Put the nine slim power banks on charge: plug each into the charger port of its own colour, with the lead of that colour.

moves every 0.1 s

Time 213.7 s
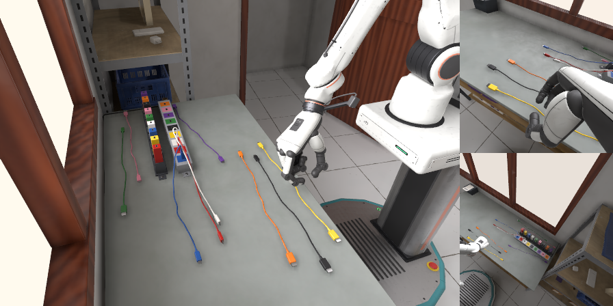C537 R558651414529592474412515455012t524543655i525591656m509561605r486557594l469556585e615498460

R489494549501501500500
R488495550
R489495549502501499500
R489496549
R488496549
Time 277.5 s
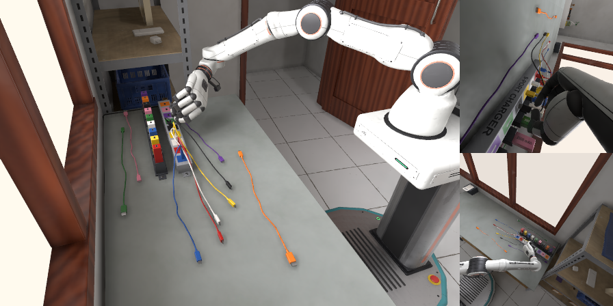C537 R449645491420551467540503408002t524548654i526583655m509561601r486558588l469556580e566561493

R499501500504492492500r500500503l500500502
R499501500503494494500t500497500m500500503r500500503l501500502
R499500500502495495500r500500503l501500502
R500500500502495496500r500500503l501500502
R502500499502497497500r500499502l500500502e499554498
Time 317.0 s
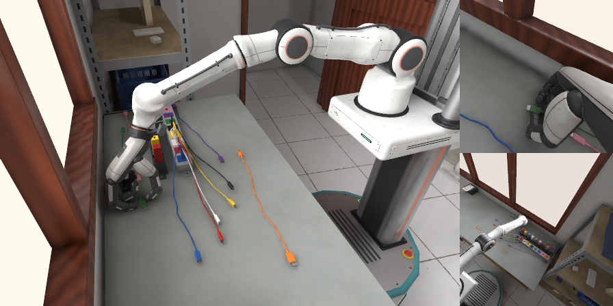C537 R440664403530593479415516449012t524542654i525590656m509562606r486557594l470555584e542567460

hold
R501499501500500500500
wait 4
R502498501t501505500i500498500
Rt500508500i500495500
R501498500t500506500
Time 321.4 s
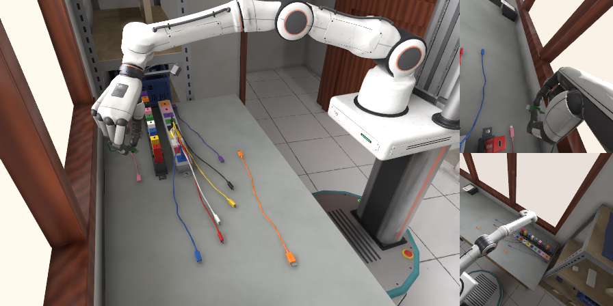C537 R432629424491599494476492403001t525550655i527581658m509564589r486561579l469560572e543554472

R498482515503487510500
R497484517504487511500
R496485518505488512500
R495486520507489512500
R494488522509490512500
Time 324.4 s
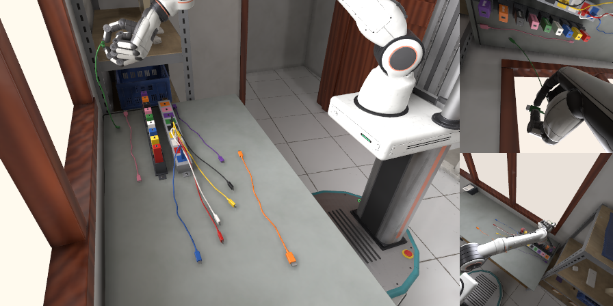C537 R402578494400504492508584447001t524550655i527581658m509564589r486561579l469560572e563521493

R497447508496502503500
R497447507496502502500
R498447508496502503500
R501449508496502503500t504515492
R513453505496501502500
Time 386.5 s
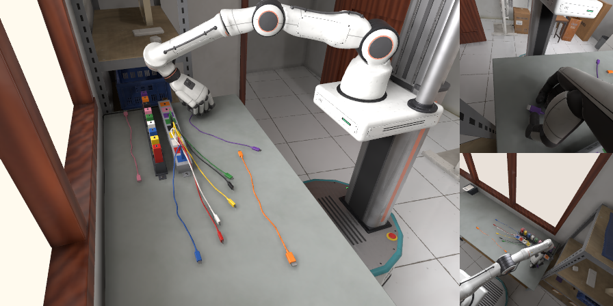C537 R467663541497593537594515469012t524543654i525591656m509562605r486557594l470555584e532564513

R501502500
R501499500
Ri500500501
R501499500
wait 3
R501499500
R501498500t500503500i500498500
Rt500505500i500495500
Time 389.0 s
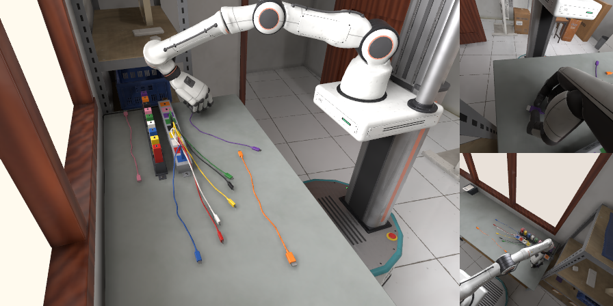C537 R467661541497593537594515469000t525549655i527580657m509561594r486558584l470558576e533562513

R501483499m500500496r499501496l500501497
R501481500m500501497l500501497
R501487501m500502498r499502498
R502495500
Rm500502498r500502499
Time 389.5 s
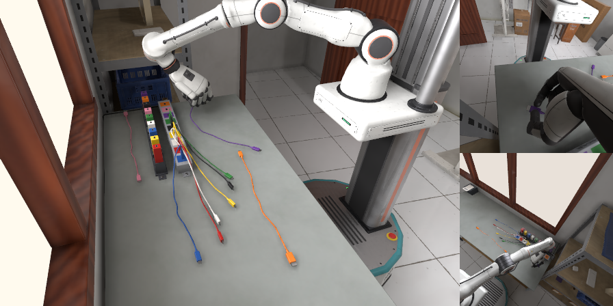C537 R467655541497593537594515469001t525549655i527580657m509563590r486560580l469559572e534558513

hold
R501499500500500501500t503526486i504477486r500501499l500501500
R501499499499500503500t503523488i504480488
R502497498498499505500t502521489i503482489
R504495497497498508500t503519490i504483490
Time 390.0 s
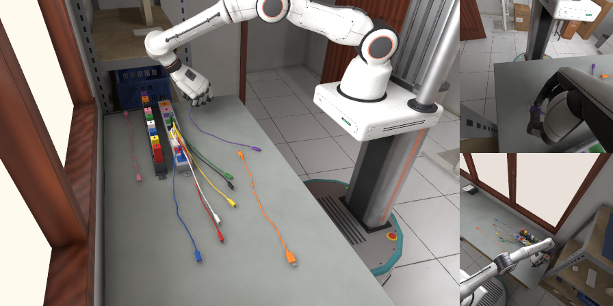C537 R467655540492593536593520469001t525549656i527580658m509564589r486561580l469560572e535554513

R505494495496498512500t502518490i503484490
R505493494493498514500t501516491i499484490
R505493494491498515500t503515492i499485490
R505493495491498516500i503485491
R506493494491498516500
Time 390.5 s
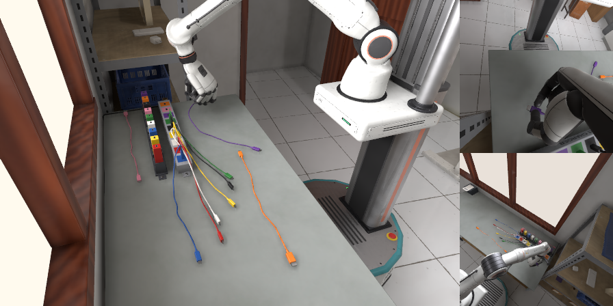C537 R468652537468591525587539469001t524549655i526580658m509564589r486561580l469560572e547530514

R505494494492498516500
R505495495493497517500t502515492i503486492
R505495494495497517500
R505494494497496517500
R505494494497496518500
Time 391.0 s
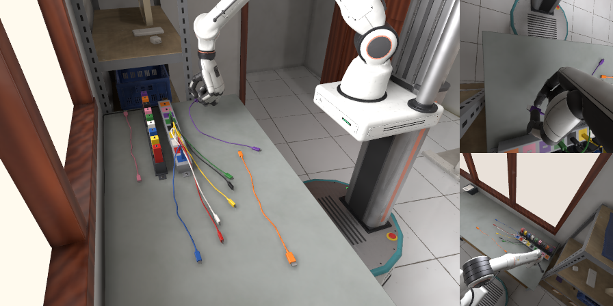C537 R469649533439578513573561469001t525549655i526580658m509564589r486561580l469560572e561514515

R505495495497496517500
R505495495497497516500
R505496495497498514500
R504496497497498512500
R503497497497498510500
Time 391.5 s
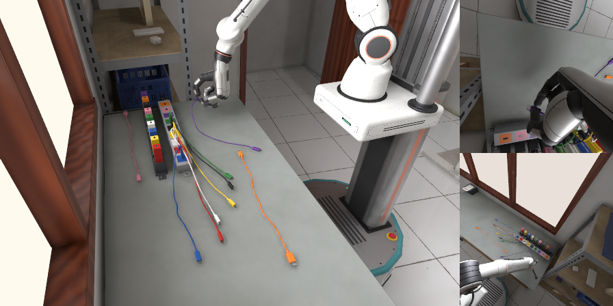C537 R470646530419558506554578468001t525549655i526580658m509564589r486561580l469560572e571506515

R503497496498498508500
R503497496498498508500
R503497497498498507500
R503497498498498507500
R503497496498498507500
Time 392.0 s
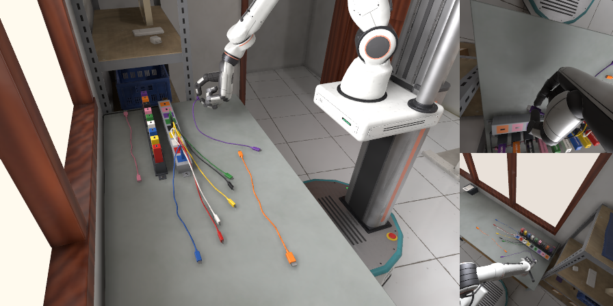C537 R470645528411546502543584467001t525549655i526580658m509564589r486561580l469560572e574505516

R503497496498498507500
R503497497497498507500
R503497497496497508500
R503497497496497510500
R503497496496497511500
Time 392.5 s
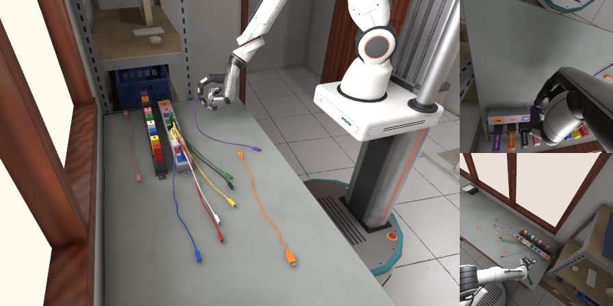C537 R471643525406533496532587463001t525549655i526580658m509564589r486561580l469560572e575505518

R504496495496496512500
R505492493495496514500
R509486488494495516500
R513478483493494515500
R516470477491492512500
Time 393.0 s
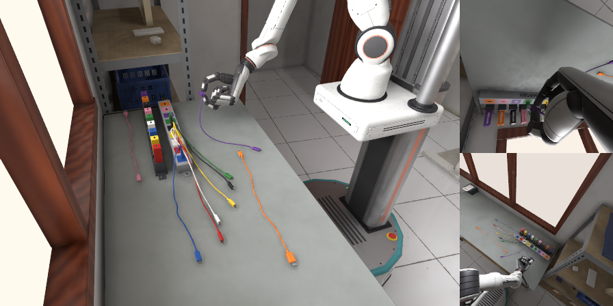C537 R474635519401508487513589455001t525549655i526580658m509564589r486561580l469560572e576505521

R518463474491490509500
R518460473492490505500
R518459473492490502500
R518458474493490500500
R518456476495491498500
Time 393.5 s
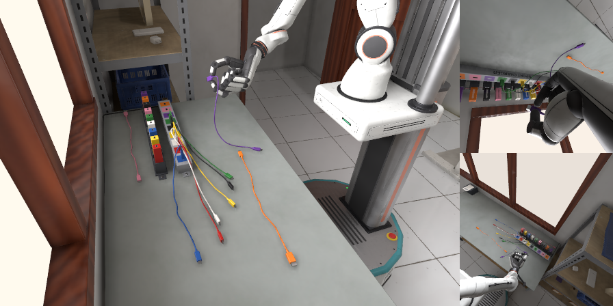C537 R485611503405498470516581444001t525549655i526580658m509564589r486561580l469560572e592497516

R518455477496492497500
R518456476496492497500
R517456476497492497500
R517455477498493497500
R518455477498495497500
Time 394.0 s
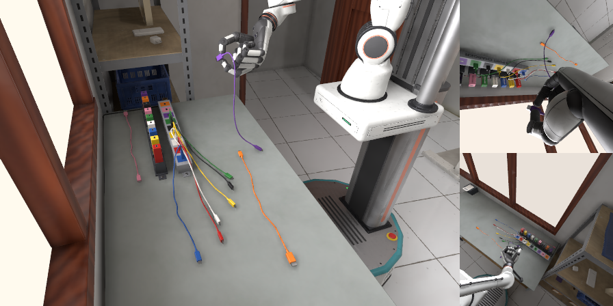C537 R495588490409502459528577442001t525549655i526580658m509564589r486561580l469560572e617492505

R518455476497496498500
R515457475497497498500
R512461473498499498500
R507466470498501498500
R502473467497503497500
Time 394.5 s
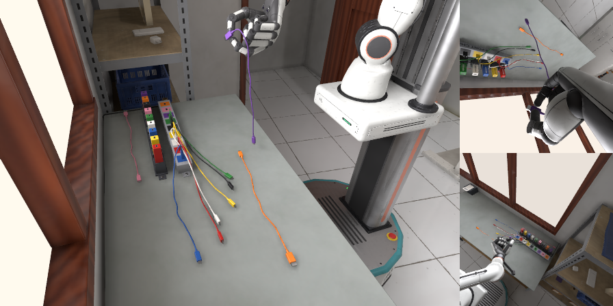C537 R501567475409505459531573439001t525549655i526580658m509564589r486561580l469560572e641495499

R495481466496506496500
R491487466497507495500
R490490465497508496500
R491490468497508497500
R494493477498506498500
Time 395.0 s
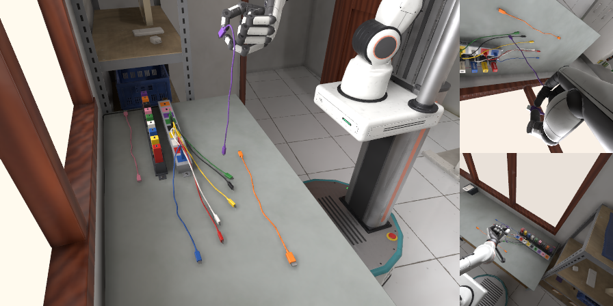C537 R496561458404510473526568431001t525549655i526580658m509564589r486561580l469560572e646496507

R496495487499503498500
R498498495499501499500
hold
hold
hold
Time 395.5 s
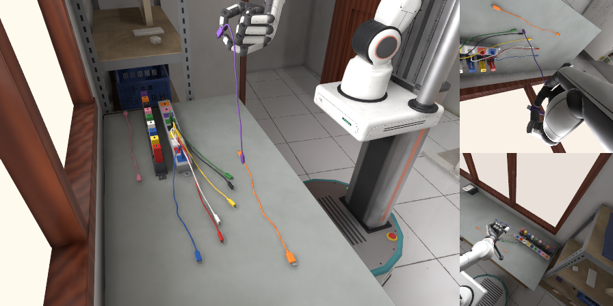C537 R495561456404510475526567430001t525549655i526580658m509564589r486561580l469560572e645496509

hold
hold
R499501501
R499501502
hold
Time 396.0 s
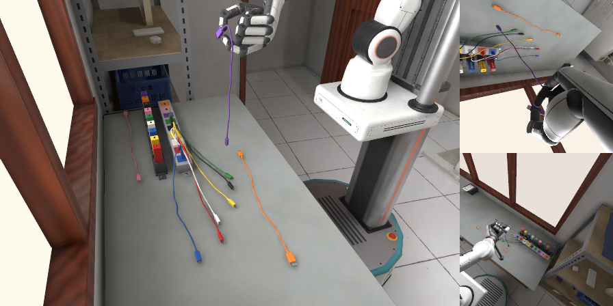C537 R495561456404510474526567430001t525549655i526580658m509564589r486561580l469560572e645495508

hold
hold
hold
hold
hold
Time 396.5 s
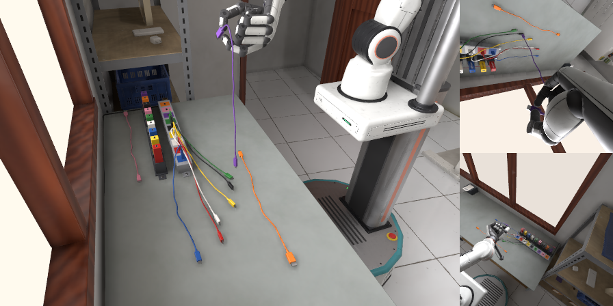C537 R495561456404510474526567430001t525549655i526580658m509564589r486561580l469560572e645495508

hold
hold
hold
hold
hold
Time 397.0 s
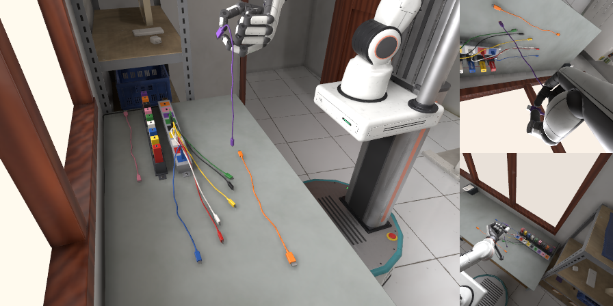C537 R495561456404510474526567430001t525549655i526580658m509564589r486561580l469560572e645495508

hold
hold
hold
hold
R500500500
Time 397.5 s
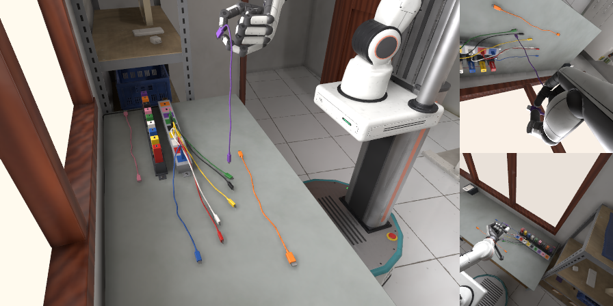C537 R495561456404510474526567430001t525549655i526580658m509564589r486561580l469560572e645495508

R500501500
R500502500
R499505501500500501500
R498508502
R497512504500500501500
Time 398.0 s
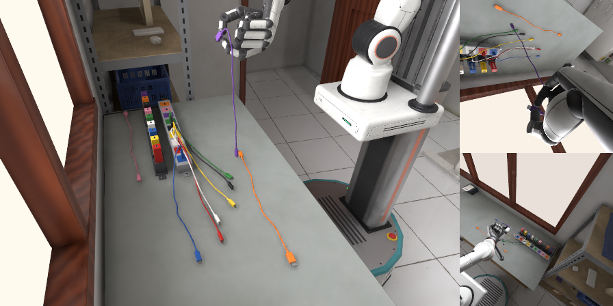C537 R494564456404509474525567430001t525549655i526580658m509564589r486561580l469560572e644495508

R495514506
R494518509500500501500
R493521511
R491526514
R489528515
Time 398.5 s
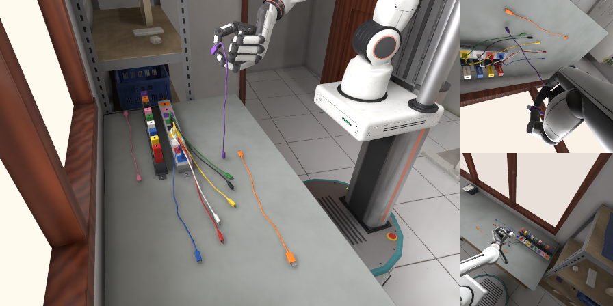C537 R490575462404508474524567430001t525549655i526580658m509564589r486561580l469560572e635493506

R487531518500501500500t502514493
R486533521499501500500
R486534523499501499500
R485534525499501499500
R484534525498501498500
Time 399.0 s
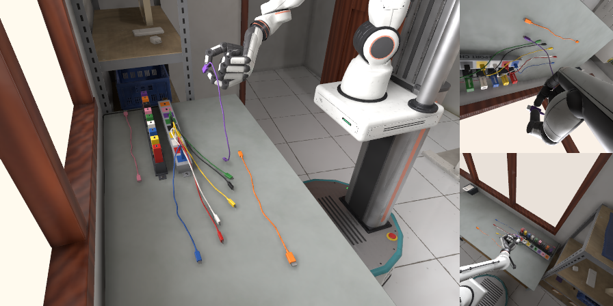C537 R482594474404509475525566429001t525549655i526580658m509564589r486561580l469560572e615492504

R483534526497501497500
R482533526496502497500
R482533526495502496500
R481532526494503494500
R479531526493503493500
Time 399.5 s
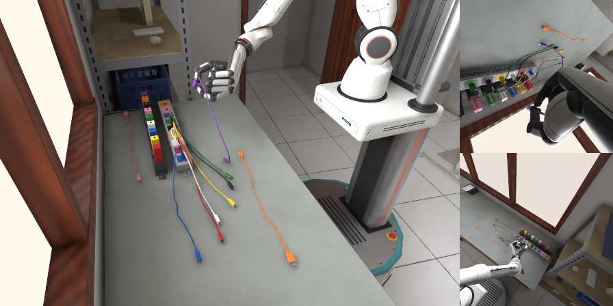C537 R472612488404515477527556422001t525549655i526580658m509564589r486561580l469560572e589497511

R478531526492503492500
R477530526491504491500
R475529526489505491500
R474528526488505490500
R474526524488504489500
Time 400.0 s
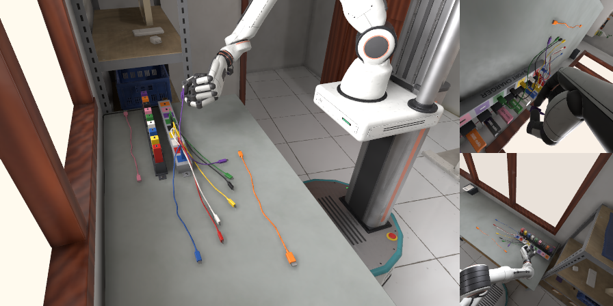C537 R458630502406527479530534411001t525549655i526580658m509564589r486561580l469560572e567511522

R474524521489504490500
R476522519490504491500
R479519516490504492500
R482515514492503493500
R484512511493503494500
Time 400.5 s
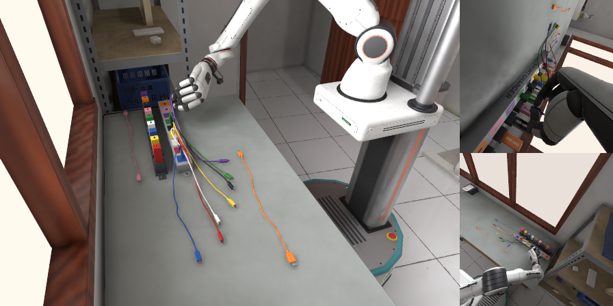C537 R447641511410538478528513405001t525549655i526580658m509564589r486561580l469560572e554527530

R487509508495503496500
R490508505496502497500
R493505504497501498500
R496502503498501499500
R499500501
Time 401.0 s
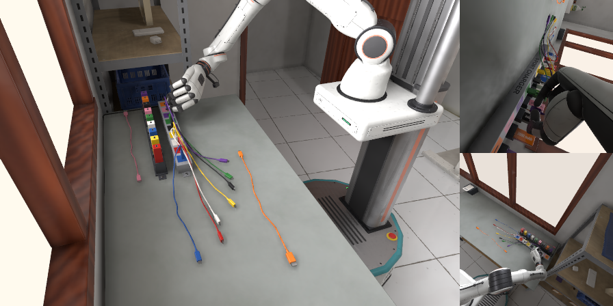C537 R441645514412542478526504404001t525549655i526580658m509564589r486561580l469560572e550534533

hold
hold
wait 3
R502498499
R502497499
hold
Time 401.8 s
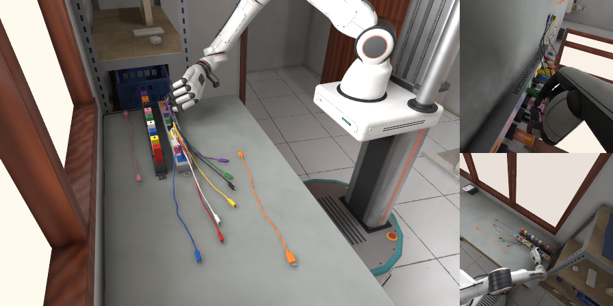C537 R441645514412542478526504403001t525549655i526580658m509564589r486561580l469560572e550533533

hold
hold
R503498499
R505495498502499501500
R508492496503498503500
R510490495503498503500
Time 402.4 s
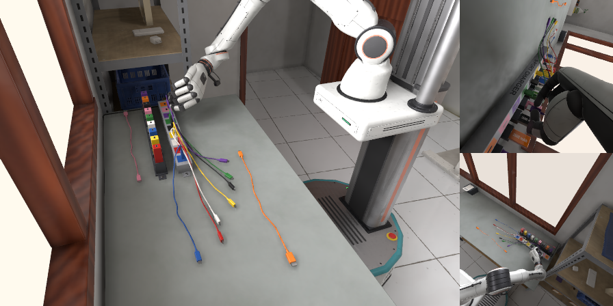C537 R443643513411541478527507404001t525549655i526580658m509564589r486561580l469560572e551531532

R513487493504497504500
R515483491506496506500
R518480488507496507500
R520478486508495508500
R522474484509494509500
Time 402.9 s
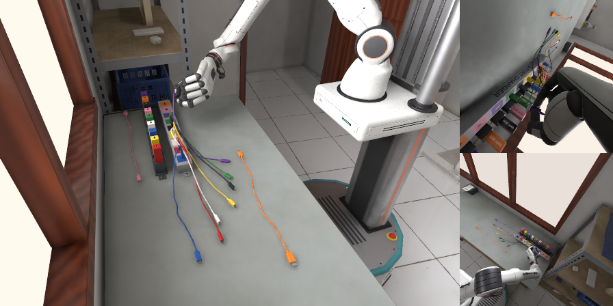C537 R452632507408532476533523408001t525549655i526580658m509564589r486561580l469560572e558520528

R524471482510494510500
R526469480511494510500
R526469478511493510500
R524468477510493510500
R522468477509494510500
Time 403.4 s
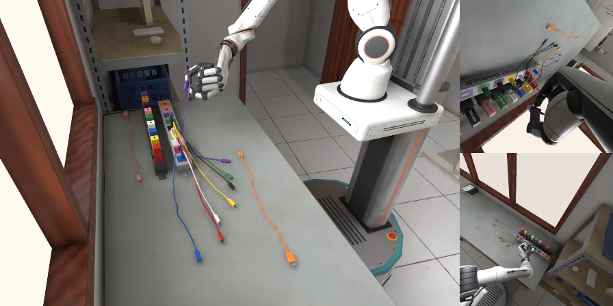C537 R465615495406519470535548420001t525549655i526580658m509564589r486561580l469560572e575505519

R521469477508494509500
R520469478508495508500
R519469478507496507500
R518470479505496506500
R517472480504496504500
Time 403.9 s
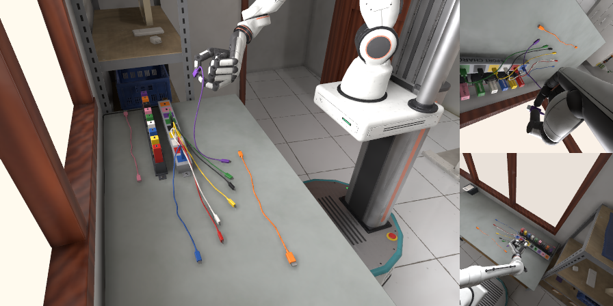C537 R475598483407510465534562430001t525549655i526580658m509564589r486561580l469560572e595495510

R515472480503497503500
R513472481502498503500t501514494i503485491
R513473482501499502500
R512474482501499501500
R512474482501499501500
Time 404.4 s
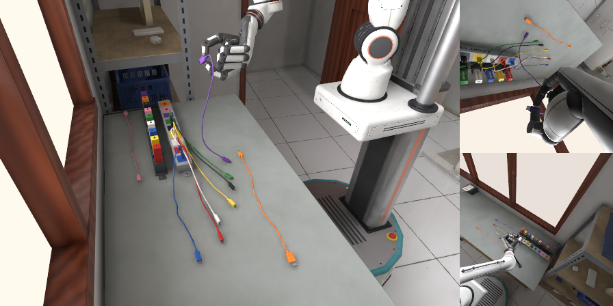C537 R482584472407509463533566433001t524549656i529579657m509564589r486561580l469560572e613492505

R512473482
R512474483500499501500
R511475483501499501500
R511476484501499501500
R510478485500499501500
